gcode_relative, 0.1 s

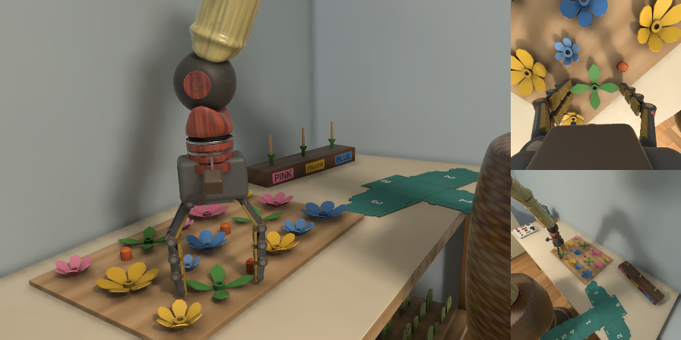R 448 306 30, 0 -1 -100, -59 -81 1, 99. Base. Camera -35 701 350, 69 -68 -26, -71 -70 -5

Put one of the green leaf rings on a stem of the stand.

G91 G1 X0.0 Y0.0 Z0.0 A0.0 B0.0 C0.0 S96.9
